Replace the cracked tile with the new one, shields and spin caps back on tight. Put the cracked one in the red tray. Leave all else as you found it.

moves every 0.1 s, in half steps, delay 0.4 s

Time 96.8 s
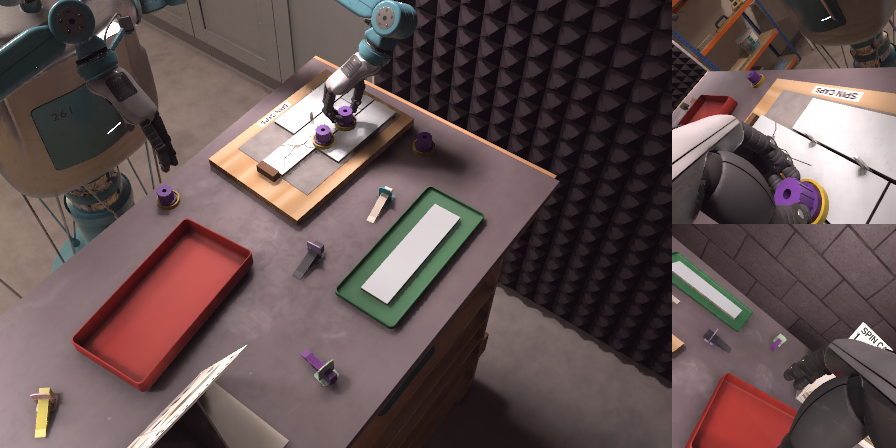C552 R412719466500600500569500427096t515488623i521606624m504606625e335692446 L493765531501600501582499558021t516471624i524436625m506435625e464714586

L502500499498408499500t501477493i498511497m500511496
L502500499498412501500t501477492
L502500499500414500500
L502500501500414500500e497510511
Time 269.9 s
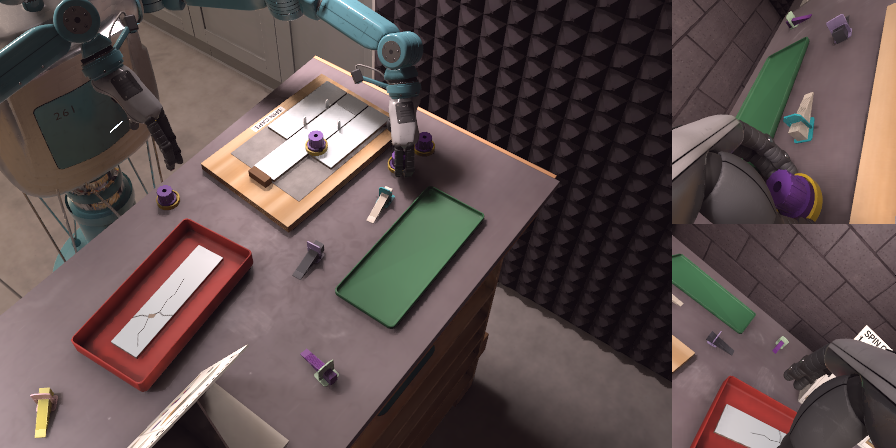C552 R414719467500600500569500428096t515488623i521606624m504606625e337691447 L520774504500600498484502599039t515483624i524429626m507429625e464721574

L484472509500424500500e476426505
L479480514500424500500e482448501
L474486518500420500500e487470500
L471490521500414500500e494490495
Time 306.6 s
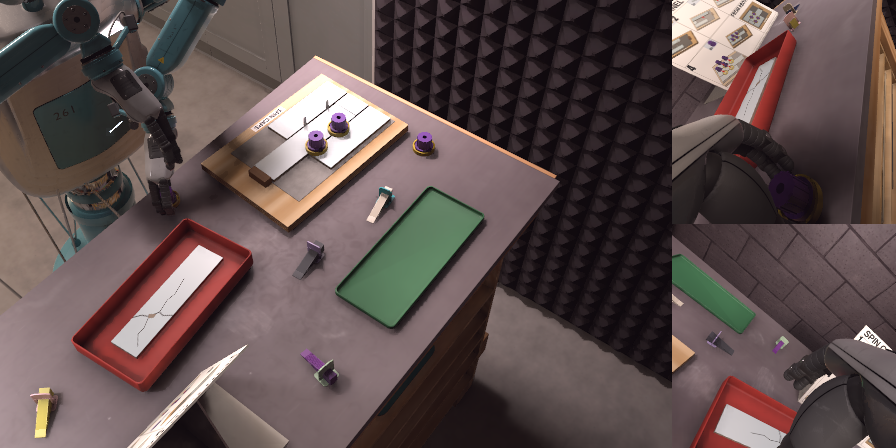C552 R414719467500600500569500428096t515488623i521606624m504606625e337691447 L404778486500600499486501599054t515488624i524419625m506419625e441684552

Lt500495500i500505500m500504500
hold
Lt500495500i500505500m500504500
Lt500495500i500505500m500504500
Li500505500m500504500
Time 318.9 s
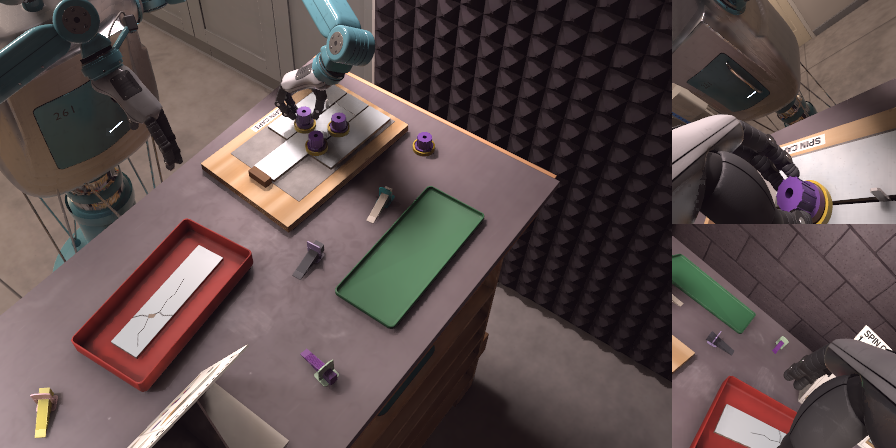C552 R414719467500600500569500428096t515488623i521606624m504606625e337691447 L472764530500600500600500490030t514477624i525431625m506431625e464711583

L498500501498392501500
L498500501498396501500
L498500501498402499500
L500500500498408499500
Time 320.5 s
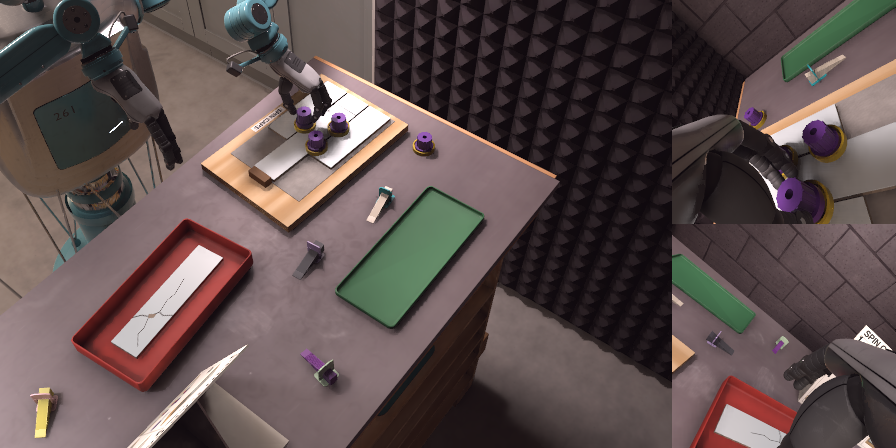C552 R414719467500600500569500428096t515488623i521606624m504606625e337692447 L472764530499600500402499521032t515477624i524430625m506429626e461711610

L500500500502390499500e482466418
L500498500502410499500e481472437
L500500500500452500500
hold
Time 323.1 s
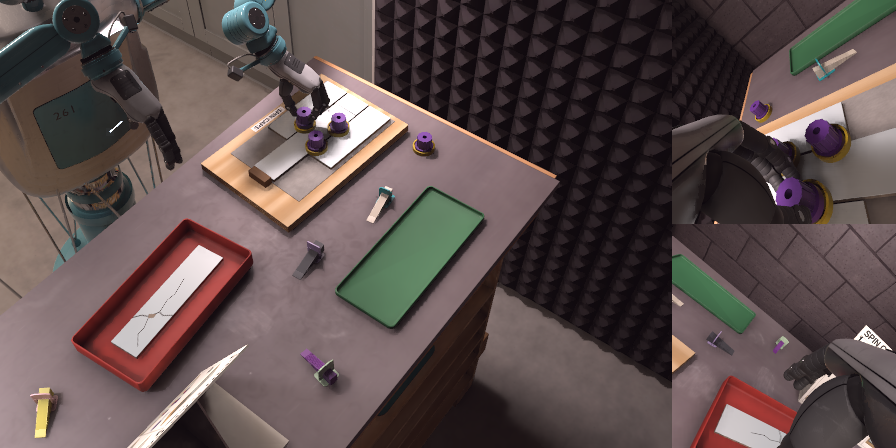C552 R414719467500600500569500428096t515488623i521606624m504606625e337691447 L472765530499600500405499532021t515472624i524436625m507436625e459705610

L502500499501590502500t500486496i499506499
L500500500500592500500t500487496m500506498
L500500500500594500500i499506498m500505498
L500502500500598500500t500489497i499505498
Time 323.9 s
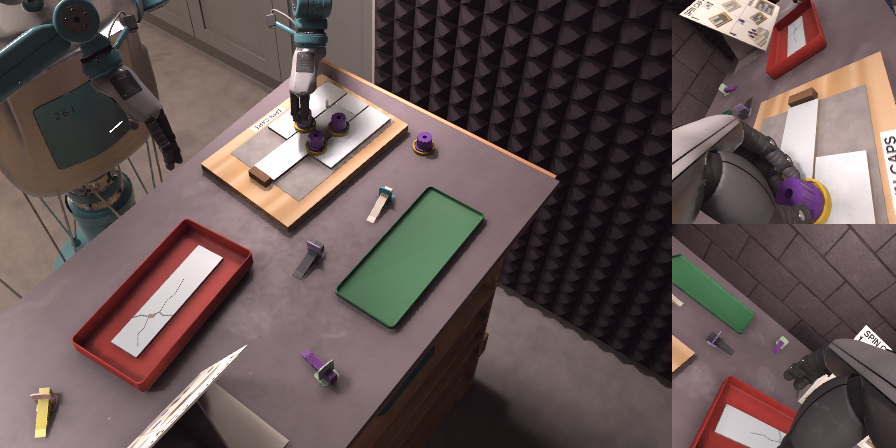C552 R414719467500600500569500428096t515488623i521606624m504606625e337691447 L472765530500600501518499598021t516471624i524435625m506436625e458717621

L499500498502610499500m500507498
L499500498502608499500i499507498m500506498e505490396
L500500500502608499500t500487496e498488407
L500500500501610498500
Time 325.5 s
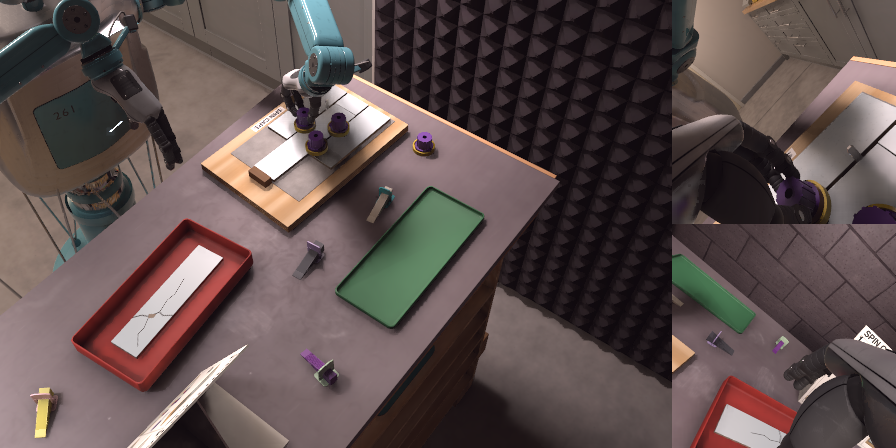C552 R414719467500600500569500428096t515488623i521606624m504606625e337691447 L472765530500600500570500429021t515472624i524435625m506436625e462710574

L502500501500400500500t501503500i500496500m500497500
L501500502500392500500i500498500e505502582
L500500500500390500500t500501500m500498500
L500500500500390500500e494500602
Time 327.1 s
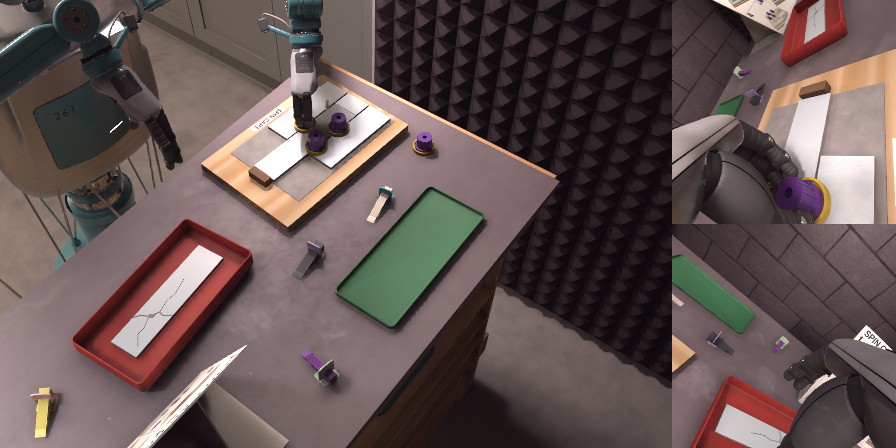C552 R414719467500600500569500428096t515488623i521606624m504606625e337692447 L472765530500600501487499599032t515477624i524429625m506430626e456715624

L501496498499390498500
L500498500500390500500
L500500500500388500500e515462389
L500502500502388499500
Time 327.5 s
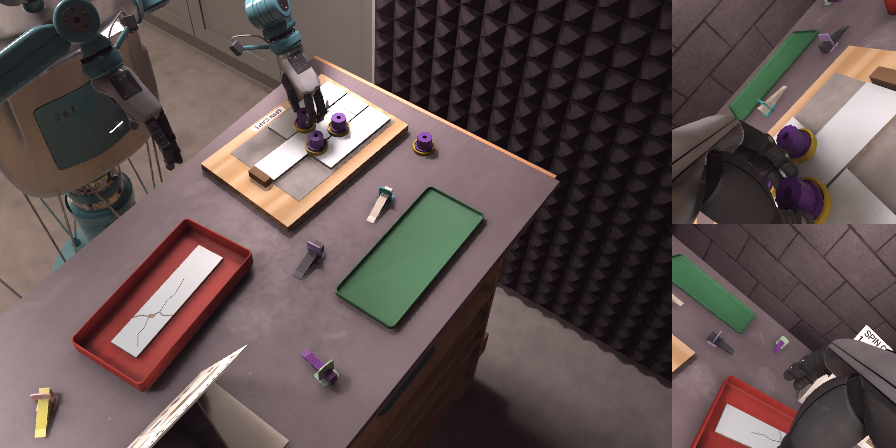C552 R414719467500600500569500428096t515488623i521606624m504606625e337692447 L472765530499600500419499559032t515477624i524429625m506430626e459713616

L500502500502390499500e496464393
L500502500502390501500e484454405
L500498500502390499500e479458414
L498498501502406499500e483476436
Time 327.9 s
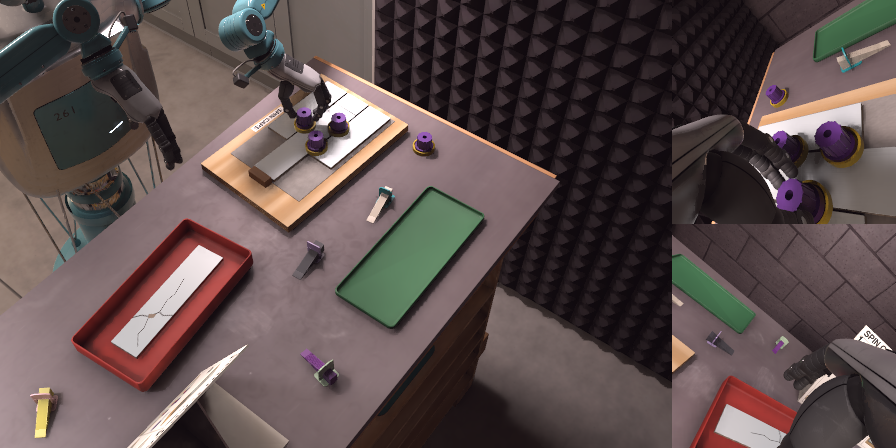C552 R414719467500600500569500428096t515488623i521606624m504606625e337691447 L472765530499600499400499492032t515477624i524429625m506430626e462707600

L500498500502448499500
hold
hold
hold
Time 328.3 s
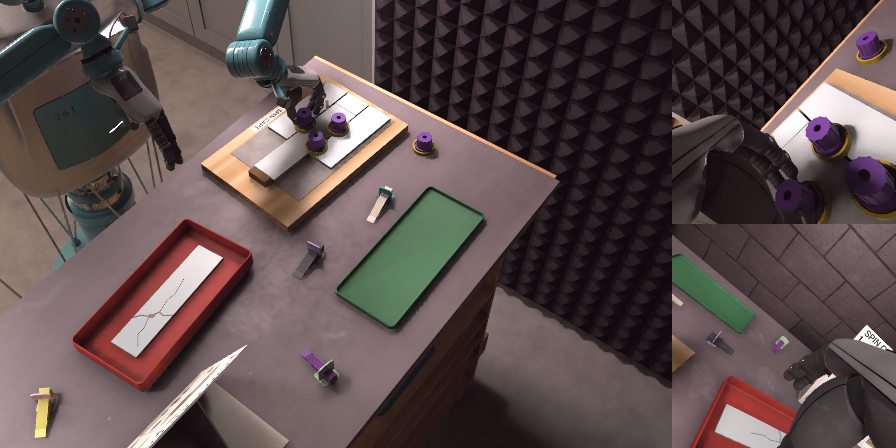C552 R414719467500600500569500428096t515488623i521606624m504606625e337692447 L472765530500600500438499422032t515477624i524429625m506430626e460699580

Lt500495500i500505500m500505500
Lm500506500
Lt500495500i500505500m500506500
Lt500497499i499501500m500501499
L500500500t501486496i499505498m500506497
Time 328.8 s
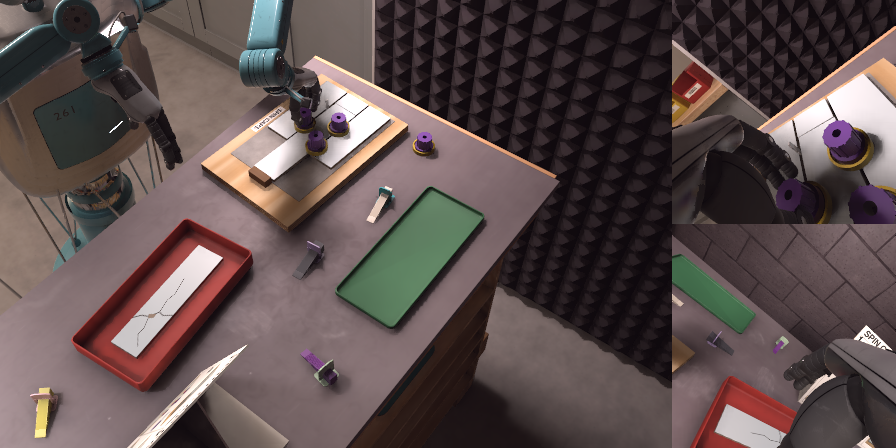C552 R414719467500600500569500428096t515488623i521606624m504606625e337692447 L472765530500600500457500410032t515477624i524429625m506430626e459698575

Lt502477492i498509497m500510495
L500500500500510500500i499509497
L500498500500536500500t502476492i499510497m499512495
L501498502498566501500t501478493m499511496e501488537
L501500502498590501500t500485495i499507498m500508497
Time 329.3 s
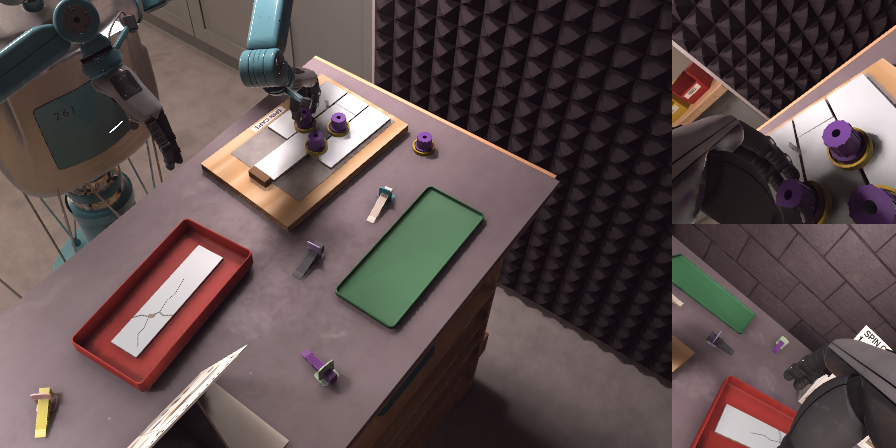C552 R414719467500600500569500428096t515488623i521606624m504606625e337692447 L472765530500600500457500410023t516473624i524435625m506434625e459698575

L501500502500602500500t500483495m500508497
L501500502500608500500t500482494i499507498e503510587
L501500502500608500500t500480494i499508498m500509497e504530605
L501500502500608500500
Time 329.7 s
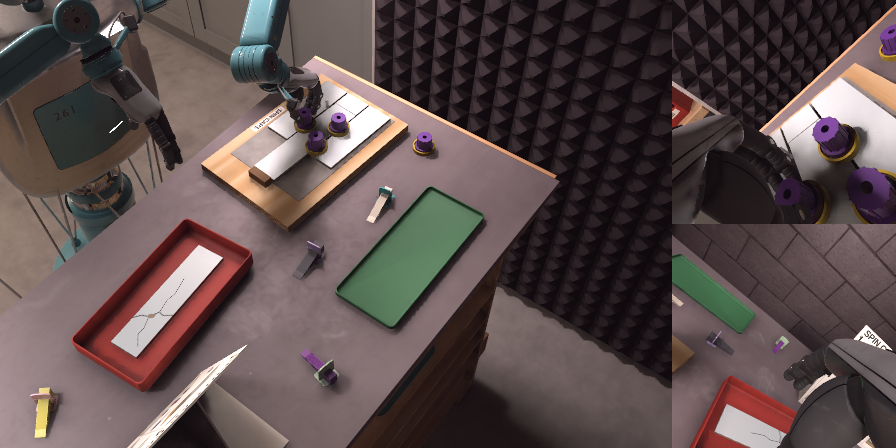C552 R414719467500600500569500428096t515488623i521606624m504606625e337691447 L472765530500600500429500430021t516471624i524436625m506435625e459697583

L502500501500608500500t500481494
L502500501498608501500e485570611
L502500501498606501500t499483495i499506498m500508497
L502500501500602500500
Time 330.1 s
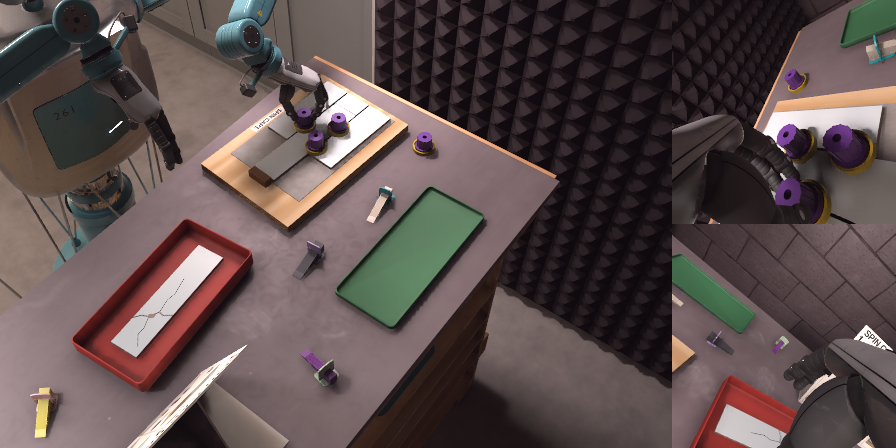C552 R414719467500600500569500428096t515488623i521606624m504606625e337692447 L472765530500600500400500491021t516471624i524436625m506435625e460700597

L502500501500596500500t499484495m500507497
L502500501499594502500
L502500499499592502500
L504500499498592501500t499483495m499508497
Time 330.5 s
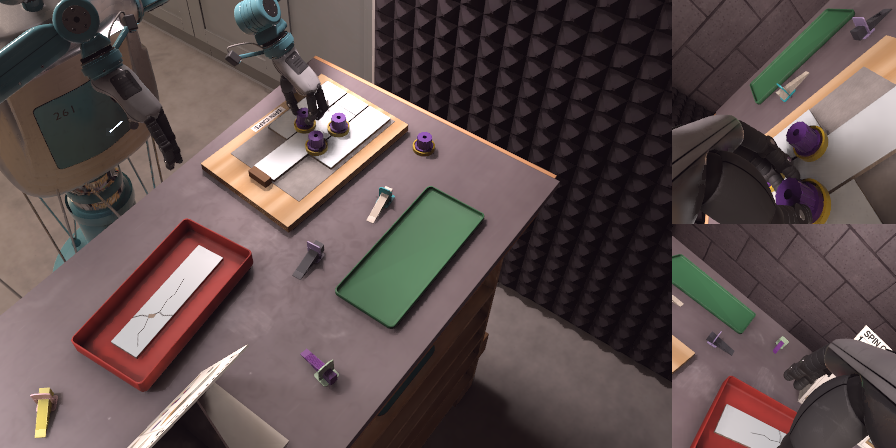C552 R414719467500600500569500428096t515488623i521606624m504606625e337691447 L471765530500600500424500565021t516472624i524436625m506435625e458713619

L502500499498592501500t499482495i498508498m499509497
L502500499501596502500t499481494
L502500499501602502500
L501500498501606502500t499483495
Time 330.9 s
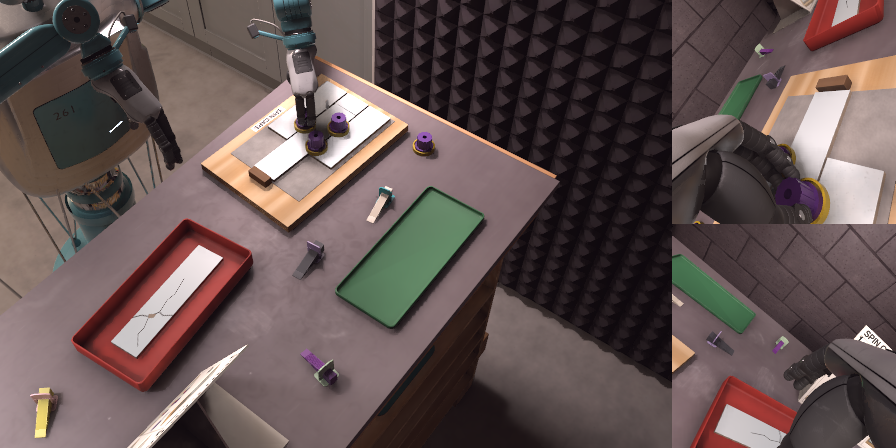C552 R414719467500600500569500428096t515488623i521606624m504606625e337691447 L471765530500600501491499600021t516471624i524435625m507435625e457717623

L501500498501608502500
L501500498501610502500e521490394
L501500498501610502500
L499500498500608500500e507488396
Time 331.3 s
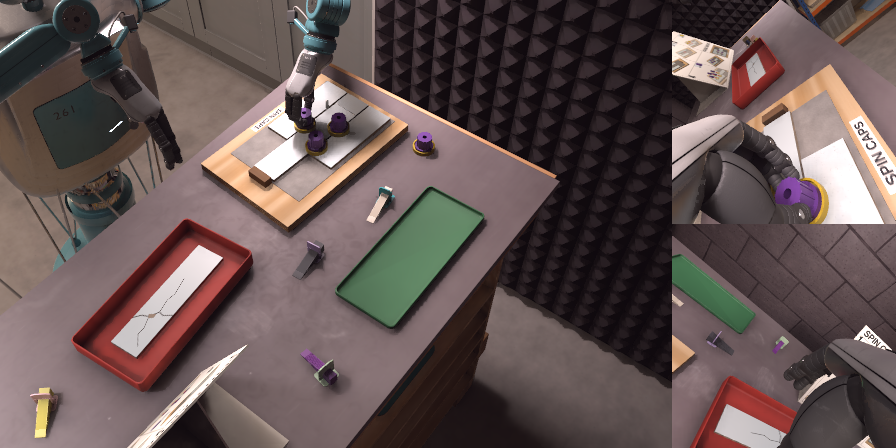C552 R414719467500600500569500428096t515488623i521606624m504606625e337691447 L472765530501600501551499586021t516471624i523435625m506434625e460716615

L499500498500608500500t498484495i499508498m500509497
L499500496502608499500e494490414
L499500496502610501500t499485495m500508497e489486426
L499500498502592501500i499507498e487478450
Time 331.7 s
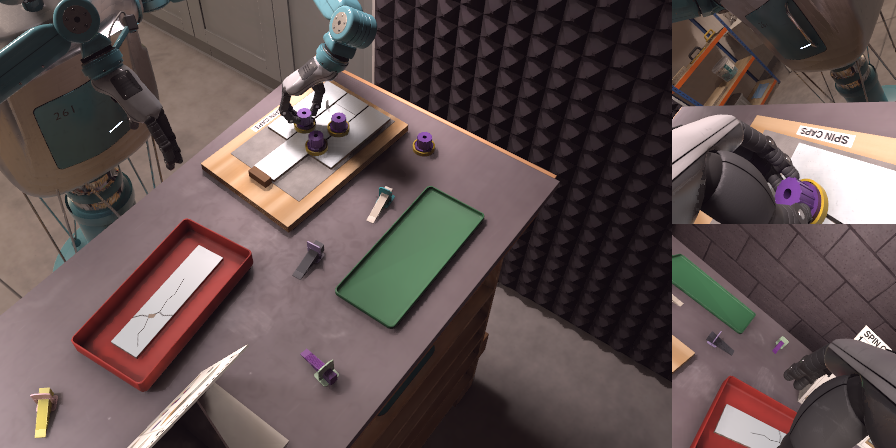C552 R414719467500600500569500428096t515488623i521606624m504606625e337691447 L472765530500600500597500523021t516471624i523435625m506434625e465715594

L498500499502552499500
Lt499486496i500506498m500507497
L499498498500502500500t499484495i499507498m500508497
hold
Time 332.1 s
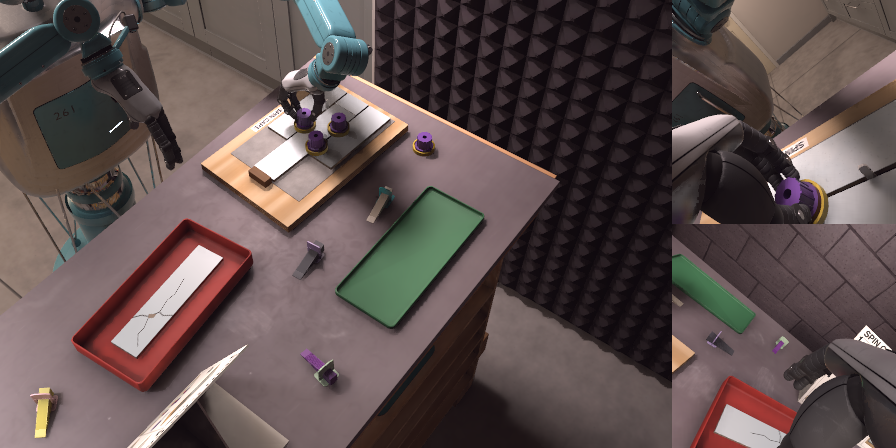C552 R414719467500600500569500428096t515488623i521606624m504606625e337691447 L472766530500600500584500446021t516471624i523435625m506434625e463713577

Lt498488497i499505499m500506498
Lt499493498i500503499m500504499
L498500501500496500500t500499500i500501500m500501500
L498500501500488500500t500501500i500499500m500499500
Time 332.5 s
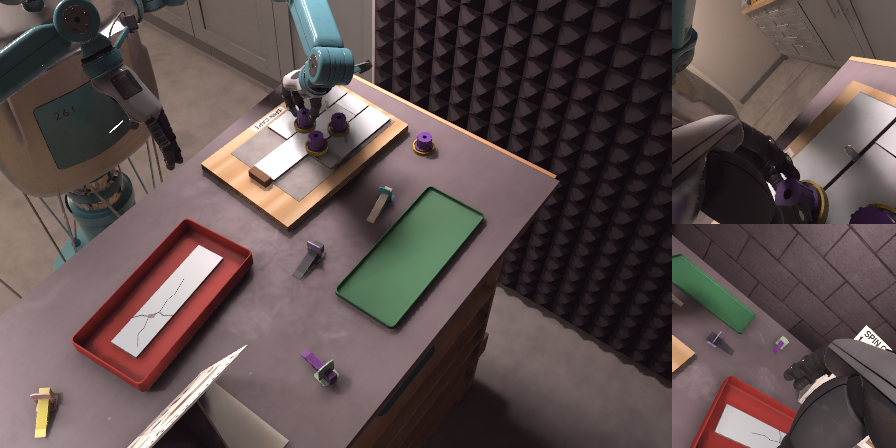C552 R414719467500600500569500428096t515488623i521606624m504606625e337691447 L472766530500600500570500428021t516471624i524435625m506434625e462711574

L499500498500476500500t500501500
L499500498500454500500t500501500i500498500m500498500e501498518
L500500500500424500500t500502500i500497500m500497500
L501500502500400500500
L501502502500392500500e505502582
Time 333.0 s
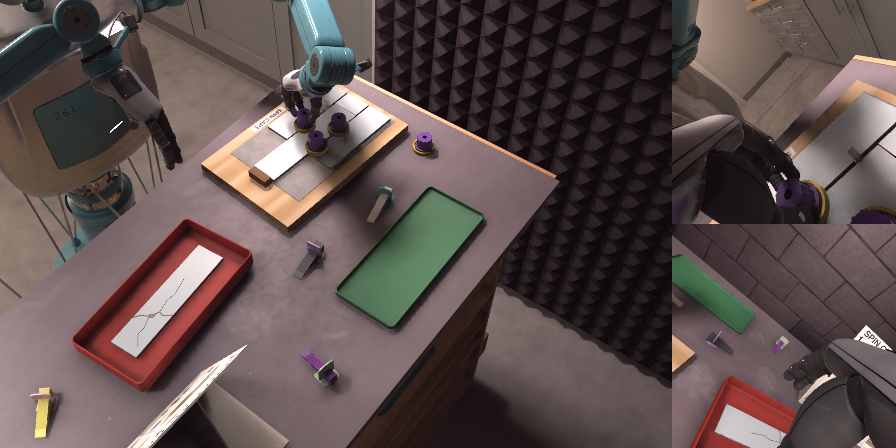C552 R414719467500600500569500428096t515488623i521606624m504606625e337691447 L472765530500600500573500431024t516473624i524435625m506434626e463711574

L501500502500390500500t500501500
L500498500498390501500t500501500i500499500
L500498500498390499500e488504608
L501500502499390498500t500501500
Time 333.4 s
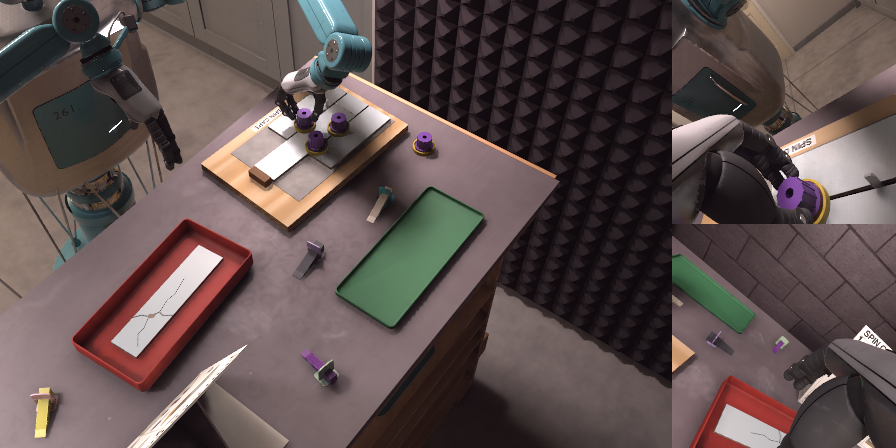C552 R414719467500600500569500428096t515488623i521606624m504606625e337692447 L472766530500600501599500487029t516475624i524431625m506430626e464712586

L498500501498392501500
L500500500498396501500e470510584
L500500500498400499500
L498500501498406499500
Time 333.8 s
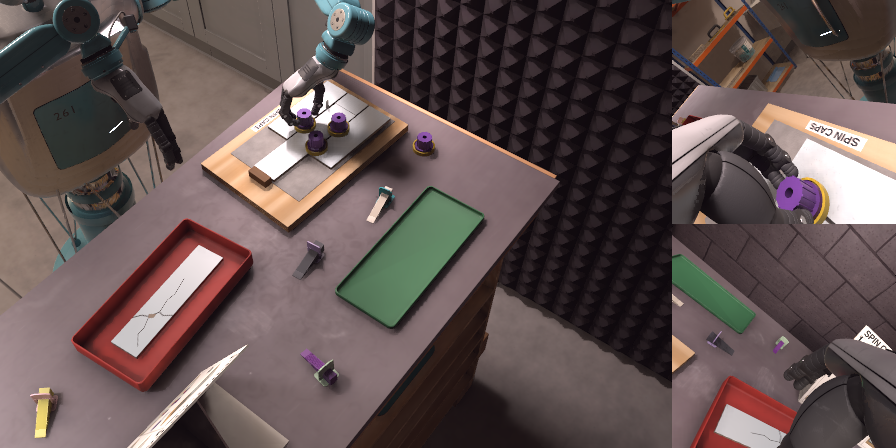C552 R414719467500600500569500428096t515488623i521606624m504606625e337691447 L472766530500600501584499555031t515476624i524430625m506430626e463713602

L498500501498410499500
L499498498500410500500e495514518
L499498498500410500500
Re500500500 L502500499500406500500e511502480
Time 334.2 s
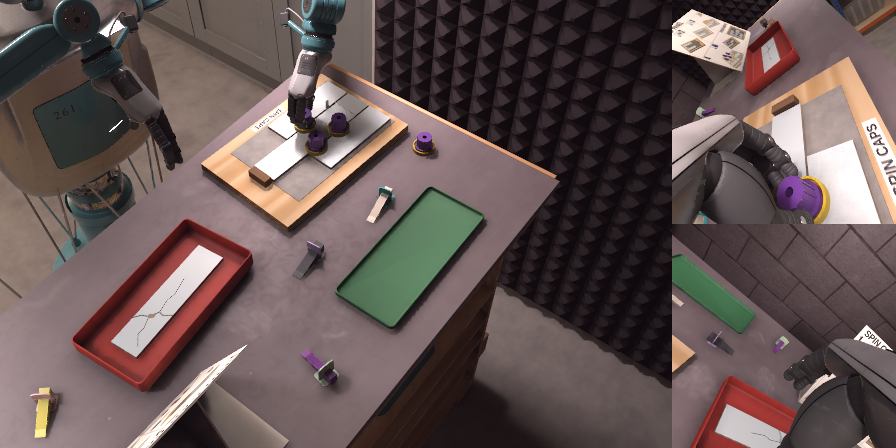C552 R414719467500600500569500428096t515488623i521606624m504606625e337691447 L472766530500600501513499599031t515476624i524430625m506430626e457715623

L502498499499398498500
L502500499499392498500
L501498498498390499500
L499500498500390500500
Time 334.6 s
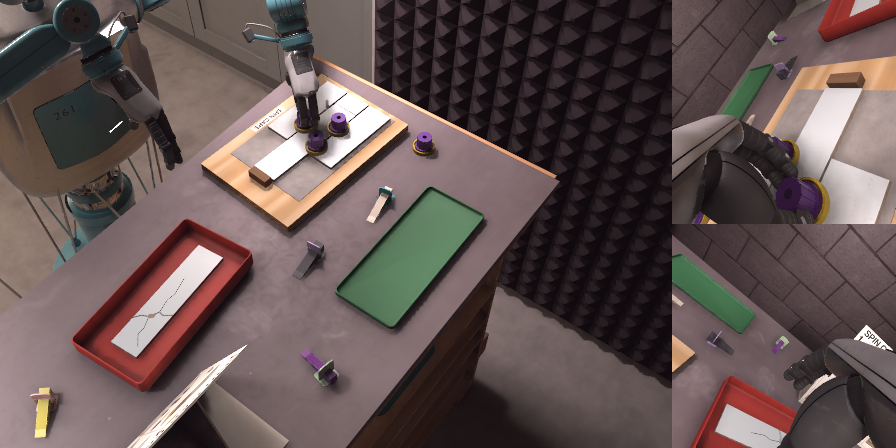C552 R414719467500600500569500428096t515488623i521606624m504606625e337691447 L472766530500600501449499586031t515476624i524430625m506430626e457717623

L500500500502388499500e516460385
L500502500502388499500e507460390
L500500500502390499500e496460393
L498500501502390499500e486456404
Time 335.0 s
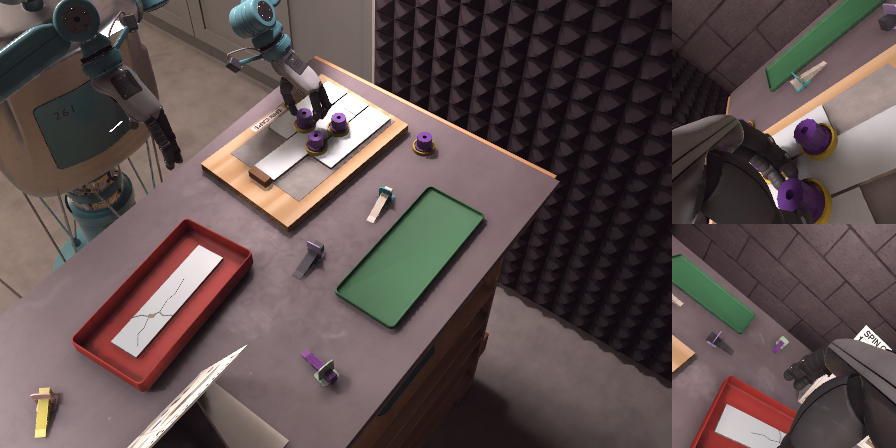C552 R414719467500600500569500428096t515488623i521606624m504606625e337691447 L472765530499600500406500534031t515476624i524430625m506430626e461712612

L500500500502390499500e481460414
L500500500502404499500e485480436
L500498500500444500500
L500500500500482500500
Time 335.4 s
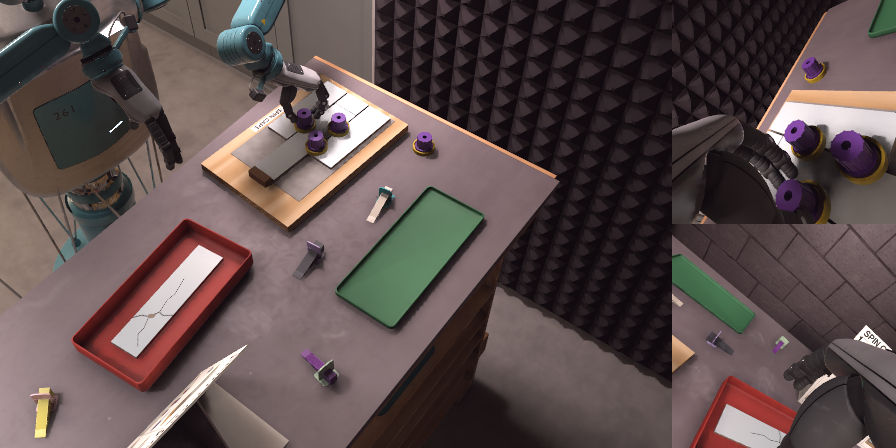C552 R414719467500600500569500428096t515488623i521606624m504606625e337691447 L472766530500600499416499446031t515476624i524430625m506430626e461702584

L500500500
hold
Lt500496500i500503500m500505500
Lt500495500i500505500m500506500
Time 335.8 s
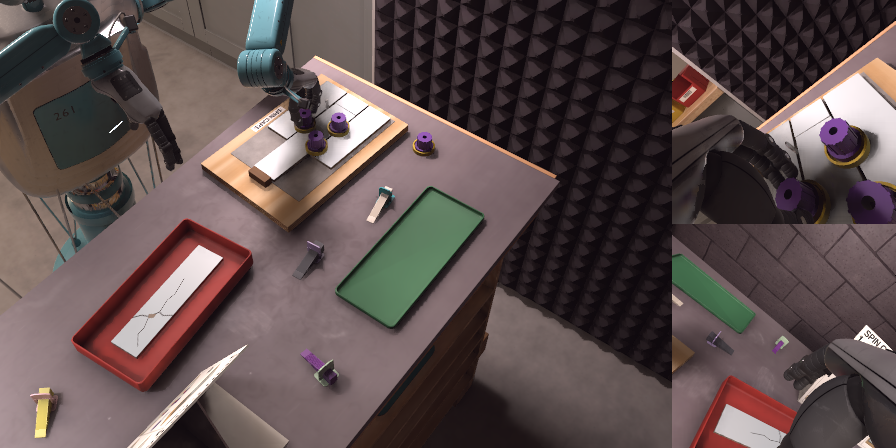C552 R414719467500600500569500428096t515488623i521606624m504606625e337691447 L472766530500600500456500410031t515476624i524430625m506430626e460700576

hold
Lt500499500i499500500m500501499
Lt501487496i499505498m500506497
Lt502476492i498510497m499511495
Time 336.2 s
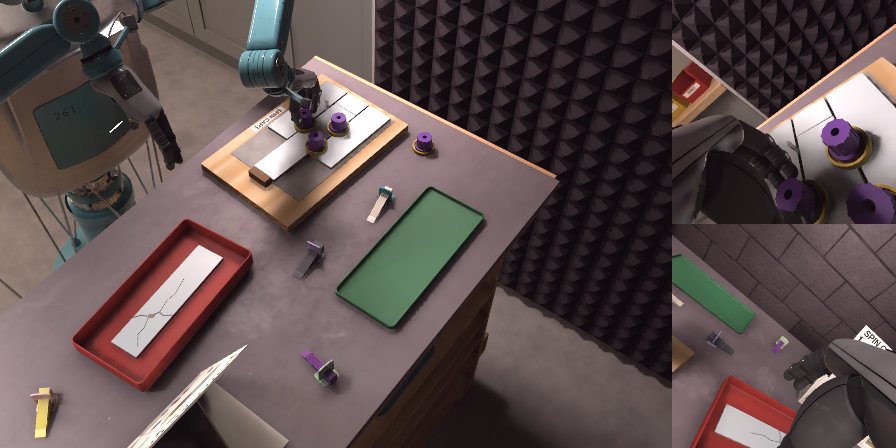C552 R414719467500600500569500428096t515488623i521606624m504606625e337691447 L472766530500600500457500410030t515476624i524431625m506431626e460700576

L500500500500508500500t502474491i499511497m499513495
L501498502500534500500t502479493i499509498m499511496
L501498502500562500500t501483495i499507498m500509497e502492535
L501500502500586500500t501482494i499507498
L502500501500602500500t500481494i499508498e503496574
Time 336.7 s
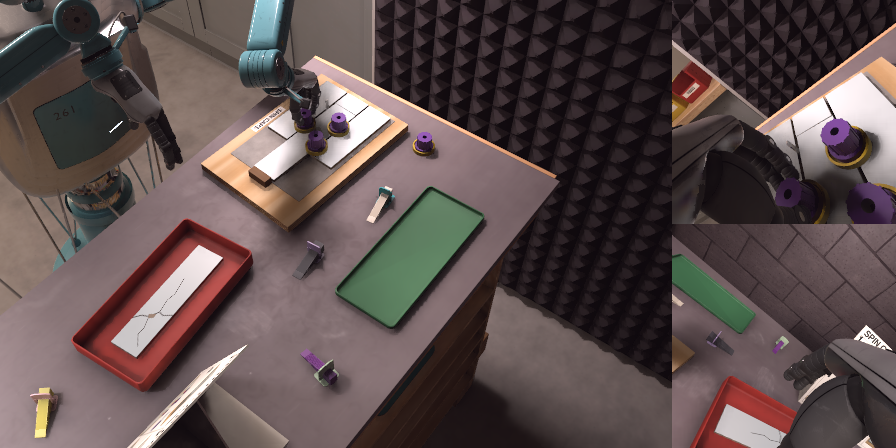C552 R414719467500600500569500428096t515488623i521606624m504606625e337691447 L472766530500600500457500410021t515471624i523435625m506435625e460700576

L502500499500608500500t500480494m500509497
L502500499500608500500t500481494i499507498m500508497
L502500499499608502500t499483495i499506498
L502500501499608502500t499484495m500507497
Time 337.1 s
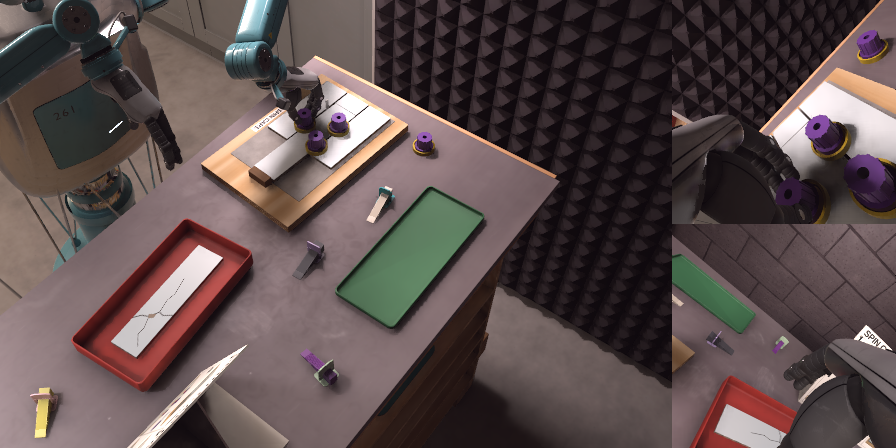C552 R414719467500600500569500428096t515488623i521606624m504606625e337691447 L472766530500600500424500435021t517471624i523436625m506436625e460699582

L502500501500610500500i499505498
L502500499499608498500t499485496
L502500499498602501500t499484495
L502500501499596502500t499483494i499507498m500508497
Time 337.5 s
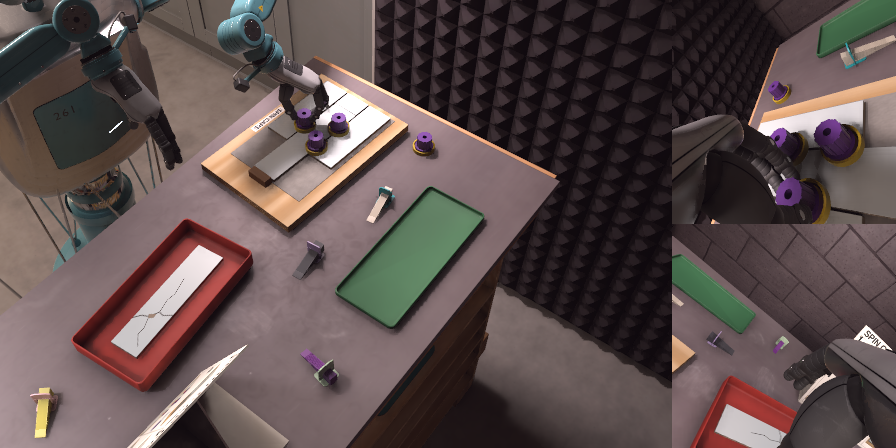C552 R414719467500600500569500428096t515488623i521606624m504606625e337692447 L471766530499600500402499519021t516472624i524436625m506436625e460706609

L502500499498594501500t499482494
L502500499498592501500t499481494i499508498m500509497
L502500499499592502500t499480494i499509498
L502500499499592502500m500510496
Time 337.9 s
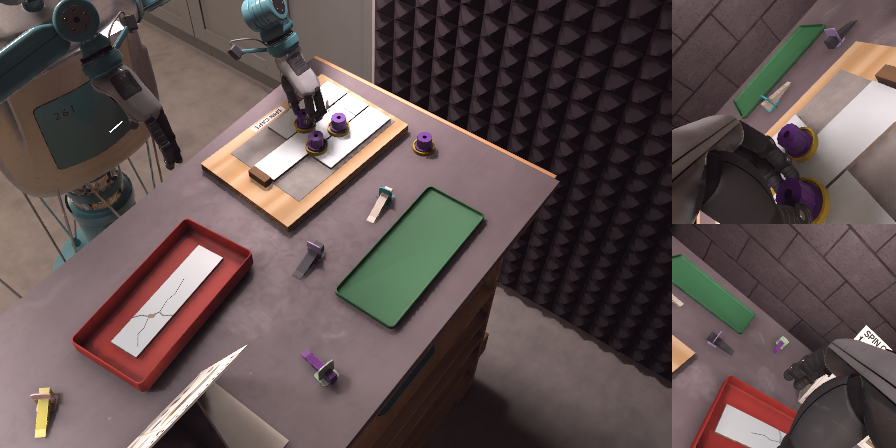C552 R414719467500600500569500428096t515488623i521606624m504606625e337692447 L471766530500600501442499582021t517471624i523435624m506436625e456716624

L502500499499596502500
L502500499500602500500t498482494i499508497m500509496
L501500498500606500500t498484495i499507498m500509497
L499500498501608502500t498485495m500508497
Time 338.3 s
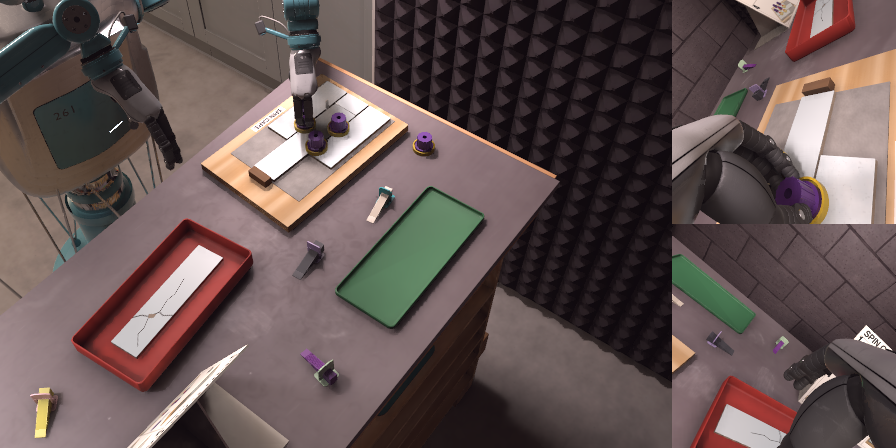C552 R414719467500600500569500428096t515488623i521606624m504606625e337692447 L472766530500600501498499600021t517471624i524435625m506436625e457717623

L499500498501608502500
L499500498501608502500
L499500498501610502500e505488396
L499500498502610499500
